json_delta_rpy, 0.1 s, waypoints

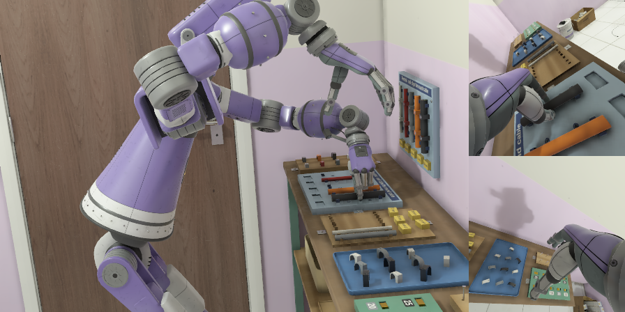R 422 -414 359, 0 0 -100, 96 -29 0, 96, tips 15 -12 123, 21 106 124, 4 106 125, -13 107 122. L 516 86 16, 0 0 -100, 0 100 0, 10, tips 15 -29 125, 15 -62 126, 7 -45 62, -10 -43 55. Base. Camera 154 -1756 626, 1 97 -25, 100 -3 -8

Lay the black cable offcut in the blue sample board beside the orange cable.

{"right": {"position": {"x": -0.4, "y": -1.0, "z": -0.8}, "rotation": {"roll": -0.1, "pitch": 0.4, "yaw": 0.1}, "thumb": {"thumb_x": -0.1, "thumb_y": 0.0, "thumb_z": 0.0}}, "left": {"position": {"x": 0.0, "y": 0.0, "z": -0.2}, "rotation": {"roll": 0.2, "pitch": -0.5, "yaw": -0.5}, "grip": 0.13, "thumb": {"thumb_x": 0.0, "thumb_y": 2.0, "thumb_z": 0.0}, "index": {"index_x": -1.0, "index_y": -3.0, "index_z": 0.0}, "middle": {"middle_x": -0.1, "middle_y": 0.5, "middle_z": 0.6}, "ring": {"ring_x": 0.0, "ring_y": 0.0, "ring_z": -0.1}}, "base": {"forward": -0.2, "left": -0.1, "turn_left": 0.0}}
